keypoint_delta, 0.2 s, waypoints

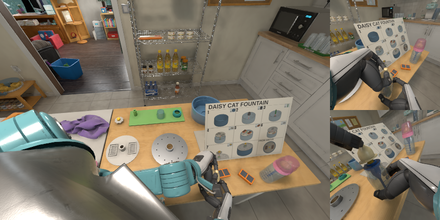R 180 587 158, -35 44 83, 92 0 39, 53, tips 17 11 124, 21 79 125, 4 79 125. L 182 477 159, 60 78 -20, -30 -1 -95, 2, tips 18 -34 106, 18 -57 108, 7 -44 63. Base. Head 40 45. Camera 642, 0 71 71, 100 0 0

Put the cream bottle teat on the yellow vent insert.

R499499500514501505488502493t501509500i500496500m500497499 L499515499502499507499499498t500495497i501507496m500500500 B500500500
